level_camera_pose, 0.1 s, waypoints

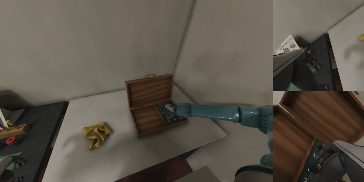R 229 580 405, 0 100 0, -14 0 99, 42, tips 15 19 124, 24 75 125, 7 76 125. L -479 495 75, -6 100 7, 64 9 -77, 43, tips 15 -18 124, 24 -76 125, 7 -76 125. Base. Camera 1441, 0 64 77, 100 0 0
R557645351500600500486500599042t500500500i500500500m500500500 L380624269494600507564509423043t500500500i500500500m500500500 B500500500

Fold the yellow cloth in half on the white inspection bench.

R557645351500600500486500599043t500499500i500501500m500501500 Lm500501500
